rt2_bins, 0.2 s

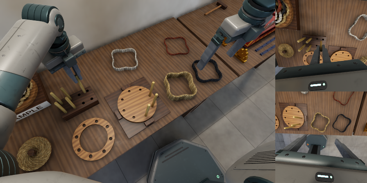R 438 -57 302, 0 0 -100, 0 -100 0, 128. L 646 413 188, 0 1 -100, 34 -94 0, 11. Base. Camera 267 362 701, 39 -24 -89, -45 -89 5

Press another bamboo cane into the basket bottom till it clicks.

0 128 128 128 128 128 128 0 116 93 128 128 128 128 255 128 128 128
